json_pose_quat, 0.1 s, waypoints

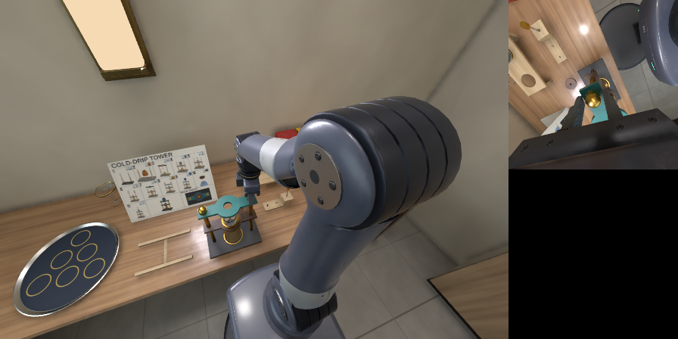R 373 25 282, -1 1 -100, -98 18 1, 36. Base. Camera 17 128 803, 66 -22 -72, -31 -95 0
{"arm": {"position": [0.373, 0.025, 0.282], "rotation": [0.000, 0.639, -0.769, -0.006], "gripper": 0.036}, "base": [0.000, 0.000, 0.000]}

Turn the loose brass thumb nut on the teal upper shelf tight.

{"arm": {"rotation": [-0.004, 0.854, -0.520, -0.005]}, "base": [0.000, 0.001, 0.000]}
